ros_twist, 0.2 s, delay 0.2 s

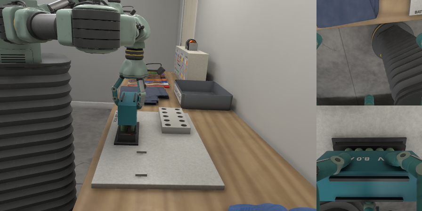R 367 -336 131, 0 0 -100, -82 -57 0, 67, tips 0 -39 146, 33 16 145, -43 24 146. L 440 103 330, 0 0 -100, 0 -100 0, 142, tips 0 82 147, 71 -41 147, -71 -41 147. Base. Camera 60 -1074 379, 46 83 -30, 88 -47 6

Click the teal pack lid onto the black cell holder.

right_twist: {linear: {x: -0.003, y: 0.001, z: -0.025}, angular: {x: 0.00, y: 0.00, z: 0.00}}
right_gripper: {position: 0.052}
right_thumb: {thumb_x: 0.000, thumb_y: 0.000, thumb_z: 0.000}
right_index: {index_x: 0.000, index_y: 0.000, index_z: 0.000}
right_middle: {middle_x: 0.000, middle_y: 0.000, middle_z: 0.000}
left_twist: {linear: {x: 0.000, y: 0.000, z: 0.000}, angular: {x: 0.00, y: 0.00, z: 0.00}}
left_gripper: {position: 0.142}
left_thumb: {thumb_x: 0.000, thumb_y: 0.000, thumb_z: 0.000}
left_index: {index_x: 0.000, index_y: 0.000, index_z: 0.000}
left_middle: {middle_x: 0.000, middle_y: 0.000, middle_z: 0.000}
cmd_vel: {linear: {x: 0.000, y: 0.000}, angular: {z: 0.00}}
